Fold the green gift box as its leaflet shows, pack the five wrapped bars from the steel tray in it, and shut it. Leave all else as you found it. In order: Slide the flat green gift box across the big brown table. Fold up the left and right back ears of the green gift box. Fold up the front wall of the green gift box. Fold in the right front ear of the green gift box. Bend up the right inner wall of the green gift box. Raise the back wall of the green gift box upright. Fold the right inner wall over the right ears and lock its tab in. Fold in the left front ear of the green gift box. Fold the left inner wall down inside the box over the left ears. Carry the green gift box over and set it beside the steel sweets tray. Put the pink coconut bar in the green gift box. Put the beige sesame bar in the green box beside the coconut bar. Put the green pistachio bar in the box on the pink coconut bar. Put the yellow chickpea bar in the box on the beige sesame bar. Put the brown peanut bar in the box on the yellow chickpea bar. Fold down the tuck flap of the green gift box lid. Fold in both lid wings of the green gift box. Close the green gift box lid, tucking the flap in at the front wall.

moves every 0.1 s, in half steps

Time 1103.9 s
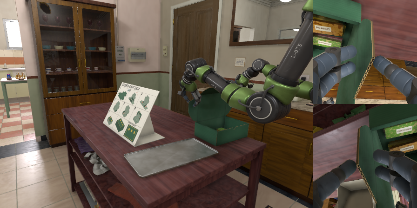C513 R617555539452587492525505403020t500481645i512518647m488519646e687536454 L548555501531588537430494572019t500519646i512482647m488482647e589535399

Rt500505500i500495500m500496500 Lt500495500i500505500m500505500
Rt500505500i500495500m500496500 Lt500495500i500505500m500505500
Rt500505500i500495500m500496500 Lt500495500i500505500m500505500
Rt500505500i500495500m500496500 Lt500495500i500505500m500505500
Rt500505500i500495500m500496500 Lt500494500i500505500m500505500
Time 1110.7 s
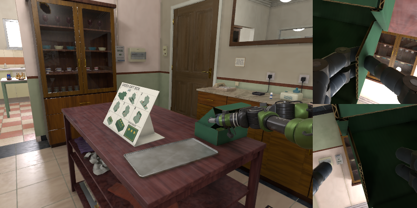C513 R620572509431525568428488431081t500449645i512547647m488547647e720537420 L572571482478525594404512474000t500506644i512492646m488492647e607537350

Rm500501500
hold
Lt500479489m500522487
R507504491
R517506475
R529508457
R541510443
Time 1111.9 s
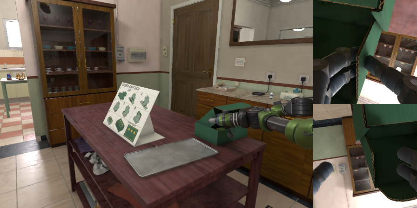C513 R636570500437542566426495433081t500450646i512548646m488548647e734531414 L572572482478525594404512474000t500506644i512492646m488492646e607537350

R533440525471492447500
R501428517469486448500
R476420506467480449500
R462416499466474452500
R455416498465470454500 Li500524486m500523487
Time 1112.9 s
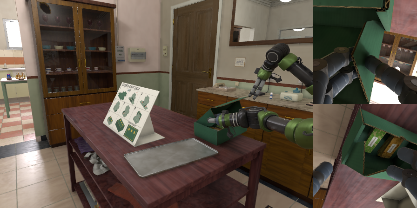C513 R627543501471595513459500409074t500450646i512548646m488533645e693539436 L571571482477525594405513473000t500508645i512490648m488497645e607537350

R414510483471452473500m500526501 Lt500473484i500523487m500515490
R409518481472448475500m500532501
R406524480475446478500m500537500
R418522481478446479500m500510499 L506502499t500474485m500519489
R424516481479444483500m500493500 L503504497499502503500
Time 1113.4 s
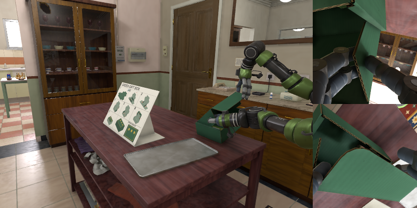C513 R610545498490599486494485401091t500447645i512548646m488562645e675535447 L571572482477526594405513473000t500507644i512489648m488496644e607537351

R422518477480440485500m500487501 Lt500475486i500525487m500518490
R422522475481438486500t500506501
R424526476484436487500t500507501 Lt500472484m500514492
R428542470484432487500t500510502
R437564466482438484500t500513503
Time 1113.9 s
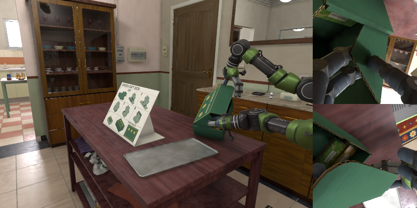C513 R596543496503598479529479407091t500441643i512548646m488549646e663529453 L570575479473527592406513469002t500513645i512487650m488500643e607536350

R498504501500502500500i500502500m500501500 L499502503500500500500
R512506502497512499500t500517504
Rt500516503
Rt500509502
Rt500505501 Lt500471484i500529484m500514491
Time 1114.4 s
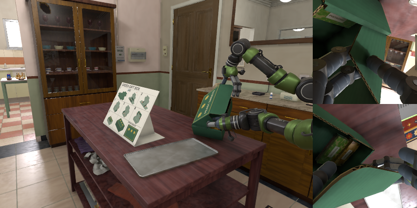C513 R595542497499598482528483406077t500455646i512550646m488550646e664530453 L569575479471528592407515466001t500510645i512486650m488499643e606537350

R501510493494494492500t500502501
R500512496t500500501
R503514501494496496500t500499500 L507496506500508504500
R508516508491496500500t500498499 L508494509
R513518516486496502500t500498499 L512492512498510505500
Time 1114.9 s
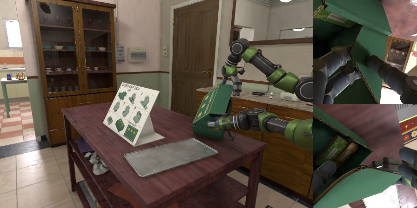C513 R596542498500598480529480406079t500454647i512550646m488550646e663529454 L569575479472527592407514467001t500511645i512486650m488499643e606537350

R517520525483496505500t500498499 L514490518498510505500
R521522532481496506500t500498499 L518490521499510507500
R525526537480498509500t500498499 L519488522499510507500
R526528541476498510500t500498500 L520488526
R529530542474498511500 L521488528498510505500t500472484i500528485m500517490
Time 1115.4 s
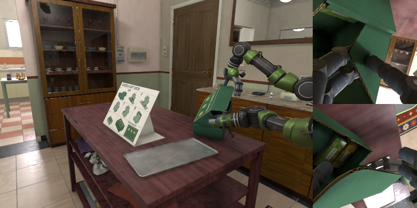C513 R600544504494595469531472409083t500450645i512550646m488550646e667529458 L572573483474528592406512469001t500510645i512486649m488498644e606537353

R530532544474496511500 L523490527
R529536542476496510500 L523490527498510505500
R528538540476498510500 L524492529i500527486m500519488
R528538538474498511500 L524492529500510504500
R527540536475498513500 L524494529499510503500
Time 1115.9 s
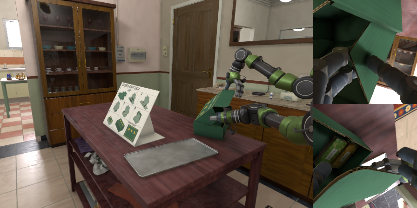C513 R607550515484586452534459415085t500448645i512550646m488550646e672528465 L575571489475529592405509472001t500510645i512488649m488496645e605538357

R525540533477498512500 L523496527499510503500t500472485i500525487m500522486
R522540530479498511500 L522496525499510503500
R520538526480498509500 L520498526499510503500i500523488m500523485
R516536521482498508500 L519498522499510503500
R513532516483498507500t500502500 L518500521499510503500m500525484
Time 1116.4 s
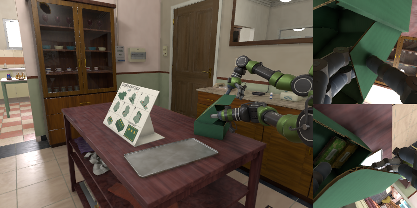C513 R611556523476576440538450422085t500448645i512550646m488550646e675527471 L578570493477530593404506474001t500510645i512489648m488494646e605539361

R510528513488496507500 L516500517501510502500
R508526509490496507500 L515500515501510502500i500521489m500526482
R507524506491496504500t500502501 L512500512501510502500
R506520504493498503500 L510500509499510503500
hold
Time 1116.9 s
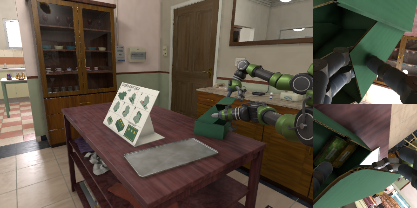C513 R614559526473571435541447426083t500450646i512550646m488550646e676526474 L580571495479530593403505476002t500510645i512489648m488493646e605539363

R501516497496498500500 Lt500473486i500521490m500528481
hold
Rt500499500
hold
Li500521490m500529479
R499512494t500498499
R505512491495502498500
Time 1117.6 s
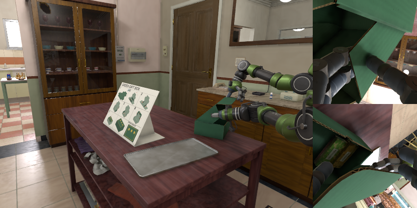C513 R614560526472571435541448425083t500450646i512550646m488550646e677526474 L580570496479530593403504477002t500510645i512489648m488493646e605539363

R509510485495506498500
R515508478495512498500 L505500502i500520491m500530478
R518506470495516498500 L503500497
R520502461497518499500 L500498491
R521502454497520499500 L498498486
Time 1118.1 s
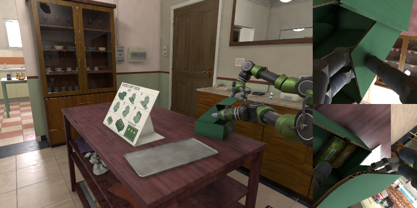C513 R617560522466570437533447422085t500448645i512550646m488550646e680529469 L580571496480531593402504478000t500509645i512490648m488494646e605539362

R519502448497524499500 L495498483t500474486i500518492
R514502446497524499500 L491500480
R509504441499524498500 L489500479i500516493m500530477
R506502439499524498500 L486502473
R503502436499524498500t500501500 L485502470t500476487i500514494m500530477
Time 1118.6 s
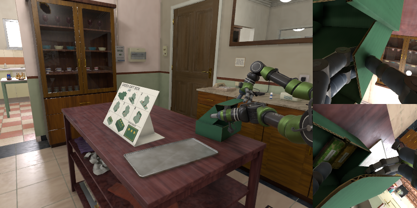C513 R619560510456570444518446418084t500448645i512550646m488550646e686535455 L578570492482531593402504480000t500508644i512492647m488494645e605538358

R499500433500522500500 L483502466
R495500433500522500500 L480502465
R493502433500520500500 L480502463
R490502437500518500500 L480502465
R491502445500514500500 L483502466
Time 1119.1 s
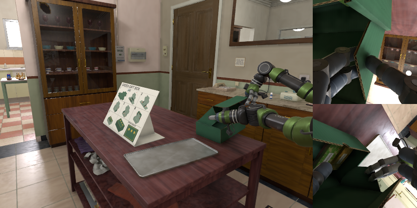C513 R617560498448571451506446416084t500449645i512550646m488550646e693539441 L574570485482531594402504480000t500508644i512491647m488496644e607537352

R492500456500510500500 L486502473
R495500469498506501500 L491500480
L495500489i500513495m500529478
hold
hold
R501502497
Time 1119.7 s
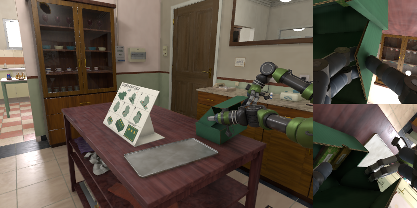C513 R616560492446570454502446416084t500449645i512550646m488550646e695539437 L572570482482531594402504480000t500508644i512491647m488496644e608536349

hold
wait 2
R518496501t500501500i500499500m500499500
R537492506 Li500512496
R558486512
R570482515m500499500 L501502497
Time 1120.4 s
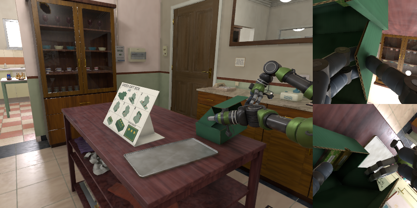C513 R622558493446570454502446416082t500450645i512549646m488549646e696539436 L572570482482531594402504480000t500508644i512491648m488496644e608536349

R578478523
R584472533502500499500
R578458549505492496500 L501502497501500502500
R568444566507484491500 L502502499498500505500
R552432580510474487500 L503500501497500508500
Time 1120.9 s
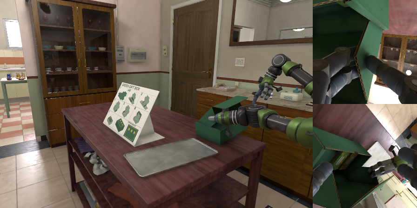C513 R639549503450573453505448415082t500450645i512549646m488549646e696539440 L572570481481531593402502480000t500508644i512491648m488496644e608536349

R542426586513470484500 L505500502495500509500
R529422586519468483500 L505500502493500509500
R515426574524468485500 L505502502494500511500
R476438541525468487500 L504502500494500511500
R437454506525466487500 L504502500496500511500
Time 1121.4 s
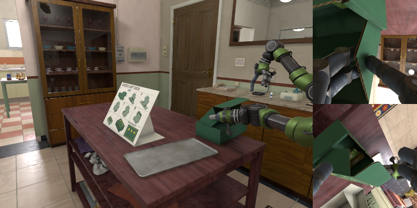C513 R643535518468583454518458411082t500450645i512549646m488549646e688533462 L573570482479534592402494480000t500508644i512491648m488496644e606536350

R402470475522466486500 L504502500495500509500
R385480461519466483500
R381492452514468483500
R383504446511468480500
R389518446507468477500 L501502497501502502500
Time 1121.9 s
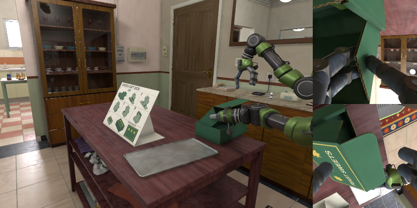C513 R618532510493592460538466414082t500450645i512549646m488549646e674529465 L573570483478536591403490480000t500508644i512490648m488496643e606537351

R395530445504468474500
R400536445504470474500
R403540442506470478500
R403540442510470483500
R411538445511472486500
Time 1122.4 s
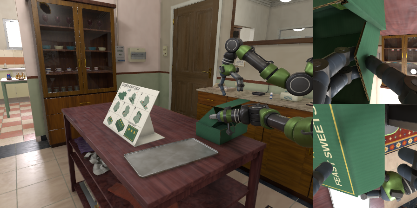C513 R599539500516592464549461422082t500450645i512549646m488549646e659524461 L573570482478535591402490480000t500508644i512490648m488496643e606537350

R438528462509480492500
R469514479
L502500499
hold
hold
